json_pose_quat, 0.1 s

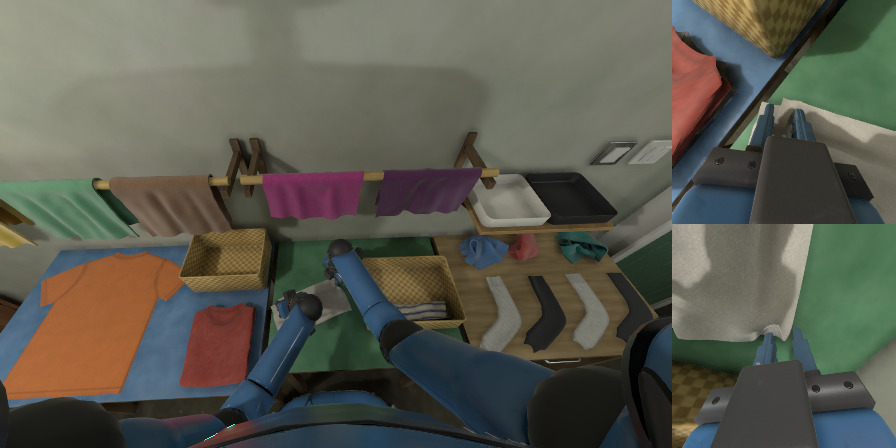R 549 -23 802, 11 7 -99, 76 64 13, 26. L 459 161 809, 40 47 -79, 48 -84 -25, 29. Base. Head -3 52. Camera 106 -4 1684, 62 -3 -78, -5 -100 0
{"right": {"position": [0.549, -0.023, 0.802], "rotation": [0.033, 0.423, 0.904, 0.055], "gripper": 0.026}, "left": {"position": [0.459, 0.161, 0.809], "rotation": [0.196, -0.923, -0.206, -0.260], "gripper": 0.029}, "base": [0.000, 0.000, 0.000], "head": [-0.053, 0.900]}

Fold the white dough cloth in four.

{"right": {"position": [0.553, -0.023, 0.806], "rotation": [0.035, 0.423, 0.904, 0.051], "gripper": 0.030}, "left": {"position": [0.460, 0.162, 0.815], "rotation": [0.192, -0.924, -0.206, -0.258]}}
